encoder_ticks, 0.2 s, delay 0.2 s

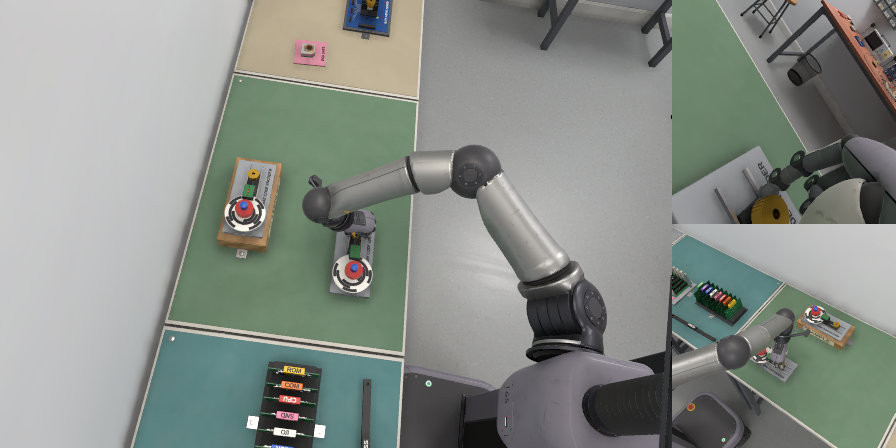R joints 119 42 27 81 121 92 -3, 431 -339 888, 0 -1 -100, -95 -33 0, 8, tips 9 24 103, 22 50 105, 5 37 56, -8 34 51. Torso joints 765. Base. Camera 475 132 1894, 1 -43 -90, -98 -20 9
3402,2528,2350,2969,3429,3094,2019,8,9,24,103,22,50,105,5,37,56,-8,34,51,765,0,0,2048

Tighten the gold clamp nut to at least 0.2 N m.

3366,2623,2366,2833,3726,3070,2450,0,17,40,99,17,32,97,5,38,53,-8,34,48,765,0,0,2048
